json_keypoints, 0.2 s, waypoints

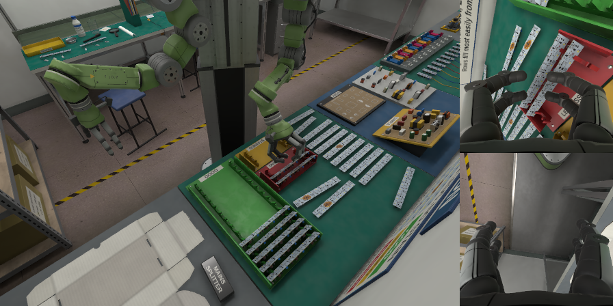R 276 -475 153, 0 0 -100, 67 74 0, 126, tips 18 -74 147, 18 74 147, -18 74 147, -18 -74 147. L 375 187 79, 52 36 -77, -34 -74 -58, 28, tips 18 22 130, 18 -22 131, -18 -22 131, -18 22 131. Base. Camera 914 -38 736, -67 1 -74, 7 100 -4
{"right": {"points": [276.5, -475.0, 272.8, 227.3, -529.3, 152.9, 325.4, -421.1, 152.7], "thumb": [18.4, -73.8, 146.7], "index": [18.4, 73.6, 146.7], "middle": [-18.4, 73.7, 146.7], "ring": [-18.4, -73.7, 146.7]}, "left": {"points": [313.2, 143.6, 171.9, 367.3, 169.6, 65.3, 383.4, 204.9, 92.7], "thumb": [18.4, 21.8, 130.3], "index": [18.4, -21.7, 130.8], "middle": [-18.4, -22.4, 131.2], "ring": [-18.4, 22.0, 130.8]}, "base": [0.0, 0.0, 0.000]}

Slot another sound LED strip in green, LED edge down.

{"right": {"points": [277.7, -474.4, 272.8, 228.9, -529.5, 153.2, 325.9, -420.2, 152.5]}, "left": {"points": [348.5, 179.4, 184.8, 397.9, 190.1, 73.5, 392.4, 235.3, 85.3], "thumb": [18.4, 21.4, 129.9], "index": [18.4, -21.5, 130.8], "middle": [-18.4, -21.6, 131.0], "ring": [-18.4, 21.5, 130.7]}, "base": [-0.1, -0.1, 0.000]}
